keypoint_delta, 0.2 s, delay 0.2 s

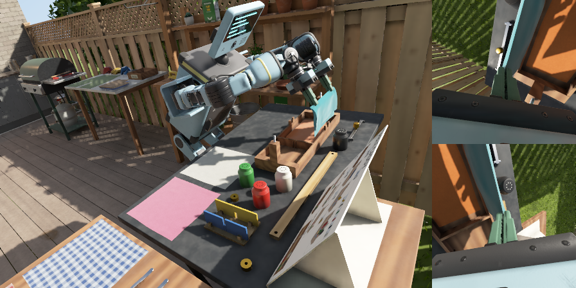R 328 424 1029, 41 85 -34, 67 -53 -52, 2. L 439 426 1165, 40 86 -31, -67 51 54, 2. Base. Camera 1425, -8 47 88, 99 17 0

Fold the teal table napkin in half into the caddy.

R525505481512490490505493495 L526506483513491490506494495
